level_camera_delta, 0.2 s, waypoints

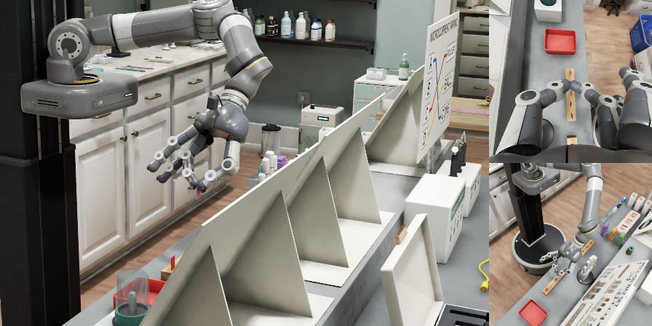R -82 495 1597, -35 76 -54, -89 -9 45, 0, tips 0 -12 174, 30 95 176, 0 7 175, -30 99 175. Camera 1536, 1 27 96, 100 -2 0

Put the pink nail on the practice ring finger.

R528466521499500497500t500514494i500500500m500480490r500498501
